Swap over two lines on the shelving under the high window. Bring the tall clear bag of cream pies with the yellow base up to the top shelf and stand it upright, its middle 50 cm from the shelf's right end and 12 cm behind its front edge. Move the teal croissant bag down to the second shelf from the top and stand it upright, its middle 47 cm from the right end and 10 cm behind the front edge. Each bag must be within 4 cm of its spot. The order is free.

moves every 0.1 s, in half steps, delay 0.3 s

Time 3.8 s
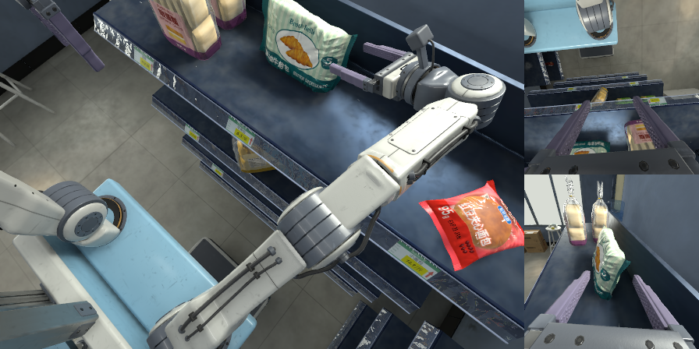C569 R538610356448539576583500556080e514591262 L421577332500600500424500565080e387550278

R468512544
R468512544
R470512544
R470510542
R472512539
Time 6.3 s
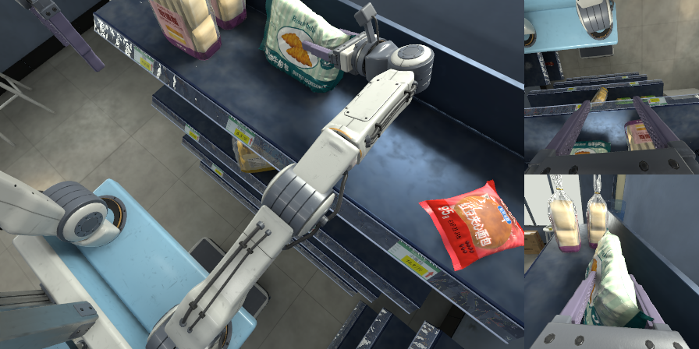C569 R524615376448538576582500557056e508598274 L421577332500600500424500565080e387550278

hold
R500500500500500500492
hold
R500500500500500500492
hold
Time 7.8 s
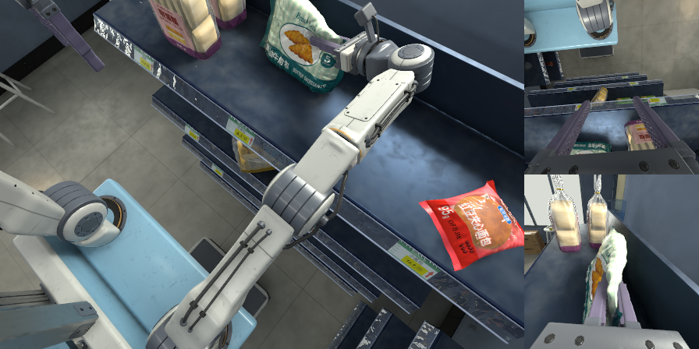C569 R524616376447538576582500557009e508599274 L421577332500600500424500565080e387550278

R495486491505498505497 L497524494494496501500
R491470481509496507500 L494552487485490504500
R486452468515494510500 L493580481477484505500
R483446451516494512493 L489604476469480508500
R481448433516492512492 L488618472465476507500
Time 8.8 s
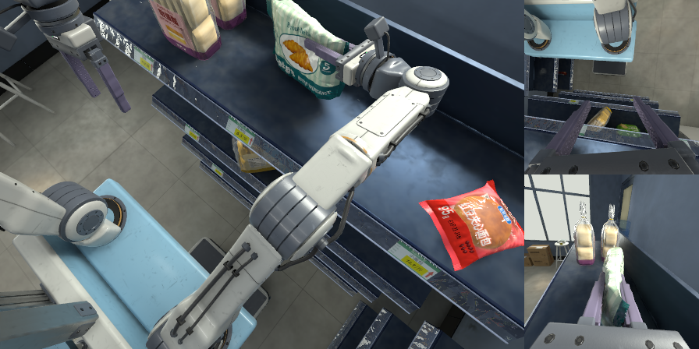C569 R520605364440524577579500561020e505583264 L419602327496597475414510551080e387550278

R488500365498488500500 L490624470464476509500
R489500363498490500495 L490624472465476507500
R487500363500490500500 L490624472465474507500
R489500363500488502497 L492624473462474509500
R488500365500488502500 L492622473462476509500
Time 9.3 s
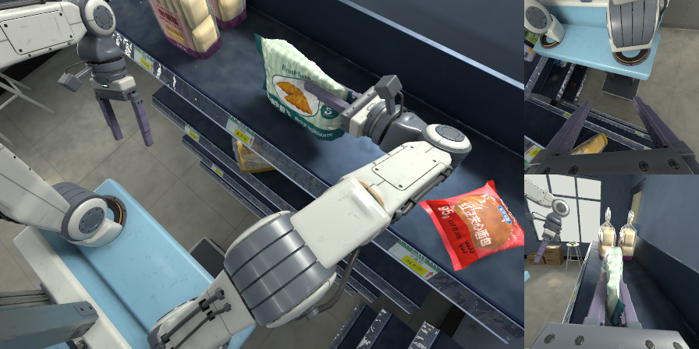C569 R517603332434522572574500567011e500569248 L416634319497583444405515527080e392551291

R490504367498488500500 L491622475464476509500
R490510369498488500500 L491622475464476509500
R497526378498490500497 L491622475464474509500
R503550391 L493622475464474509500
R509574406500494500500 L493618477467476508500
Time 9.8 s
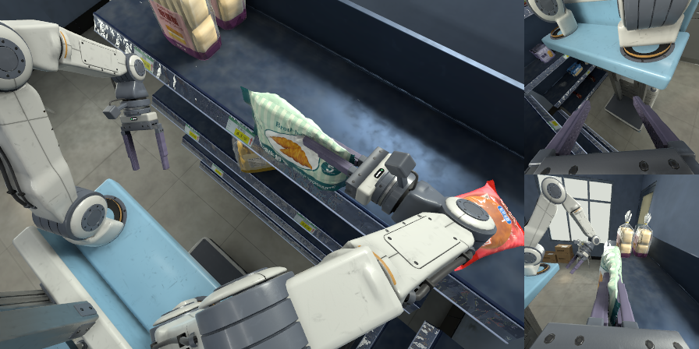C569 R514603301430522568569500572006e496562235 L414662313505563422401512503080e398561318

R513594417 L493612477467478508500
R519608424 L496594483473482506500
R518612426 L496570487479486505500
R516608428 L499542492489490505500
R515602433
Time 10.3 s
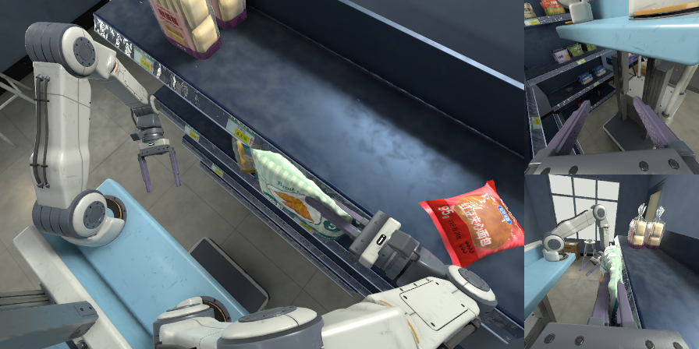C569 R515615281427522565567500574005e500563227 L412686308517542411401505484080e399589348

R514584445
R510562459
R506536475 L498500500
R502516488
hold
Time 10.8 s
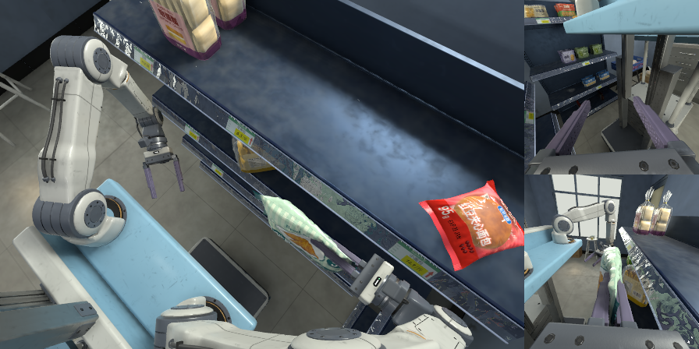C569 R519640264427522565566500575005e514573221 L412696306522533408403499476080e397602355

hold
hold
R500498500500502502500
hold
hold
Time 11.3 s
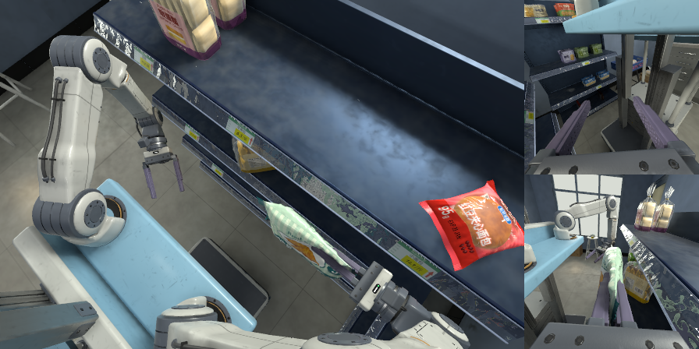C569 R519644262427522564566500575005e516575220 L412696306522533408403500476080e397602355

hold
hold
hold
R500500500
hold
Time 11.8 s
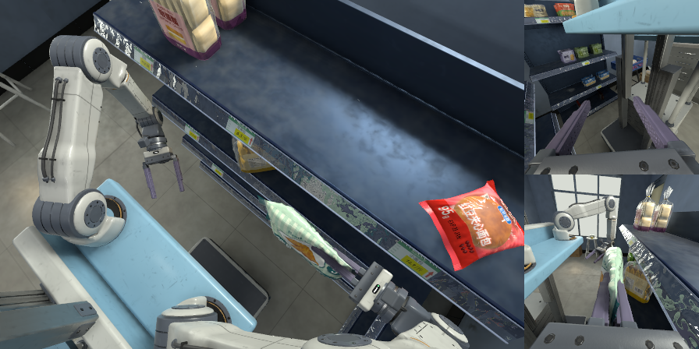C569 R519644262427522565567501574005e516575220 L412696306522533408403500477080e397602355

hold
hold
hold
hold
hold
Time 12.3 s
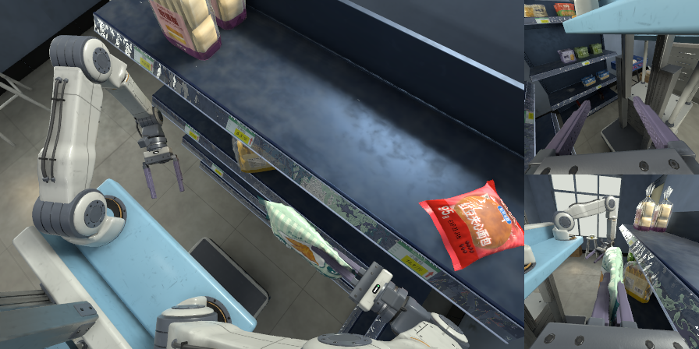C569 R519644262427522565567501574005e516575220 L412696306522533408403500476080e397602355

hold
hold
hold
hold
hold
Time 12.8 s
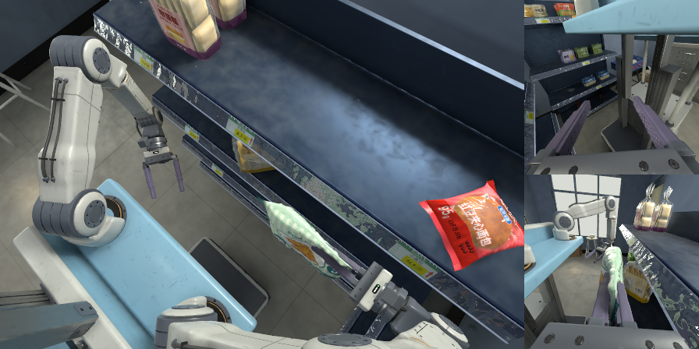C569 R519644262427522565567501574005e516575220 L412696306522533408403500476080e397602355

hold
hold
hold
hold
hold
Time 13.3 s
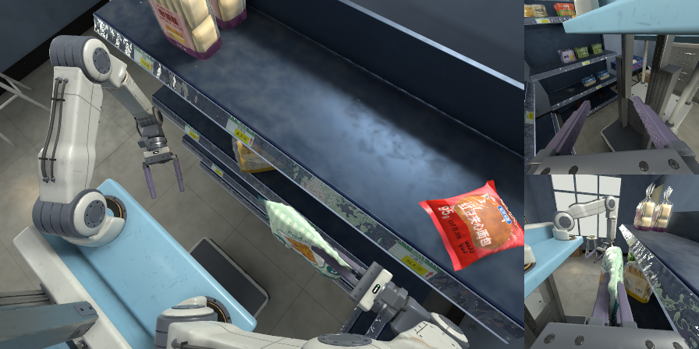C569 R519644262427522565567501574005e516575220 L412696306522533408403500476080e397602355

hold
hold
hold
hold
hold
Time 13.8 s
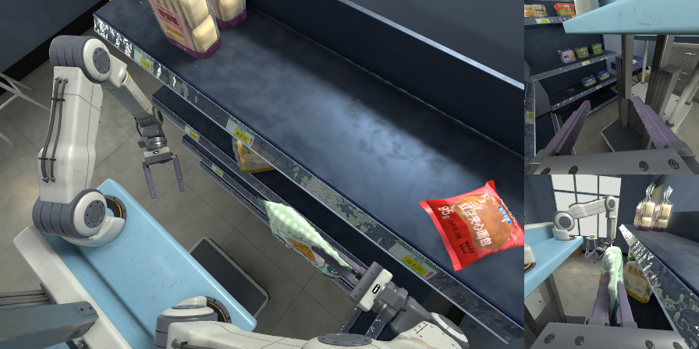C569 R519644262427522565567501574005e516575220 L412696306522533408403500476080e397602355

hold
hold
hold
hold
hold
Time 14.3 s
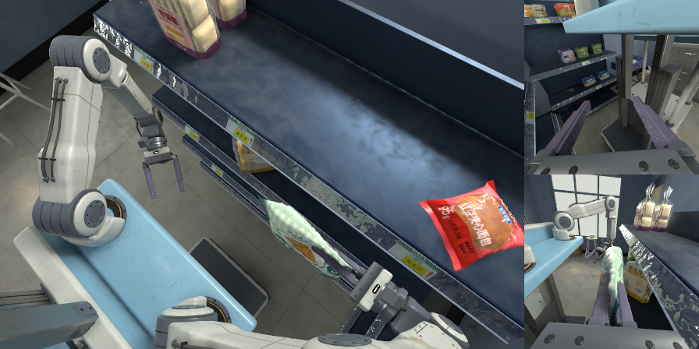C569 R519644262427522565567501574005e516575220 L412696306522533408403500476080e397602355

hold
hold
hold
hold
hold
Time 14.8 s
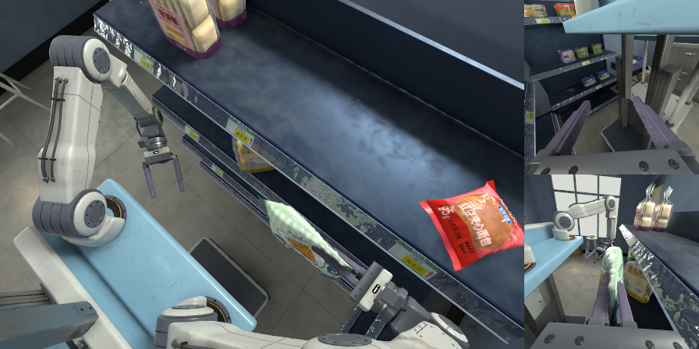C569 R519644262427522565567501574005e516575220 L412696306522533408403500476080e397602355

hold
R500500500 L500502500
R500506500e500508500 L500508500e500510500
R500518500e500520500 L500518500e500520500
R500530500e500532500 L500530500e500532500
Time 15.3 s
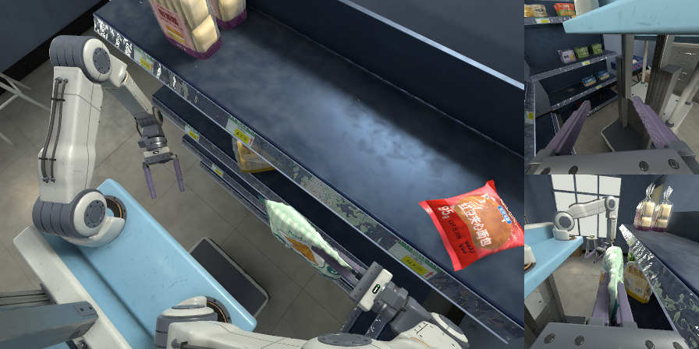C569 R519644262427522565567501574005e516575220 L412696306522533408403500476080e397602355

R500542500e502542500 L500542500e500544500
R500552500e504550501 L500552500e502554502
R500558500e506556501 L500560500e501560504
R500554500e504554501 L500556500e500556502
R500550500e500550500 L500550500e500552500
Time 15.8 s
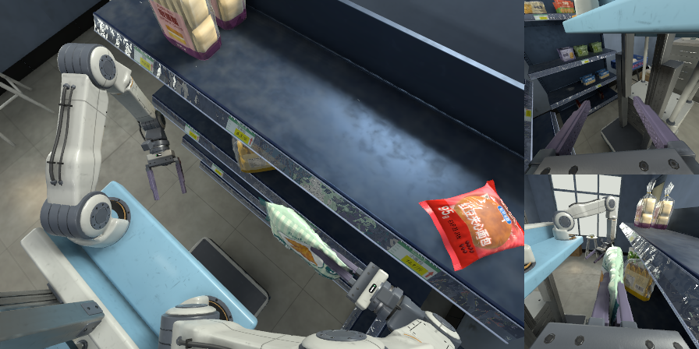C569 R519650262427522565567501574005e517580220 L412702306522533408403500476080e397607355

R500550500e500550500 L500550500e500552500
R500548500e500550500 L500548500e500550500
R498548500e500550500 L500550500e500550500
R498548500e500550500 L500550500e500550500
R500548500e500550500 L500548500e500550500
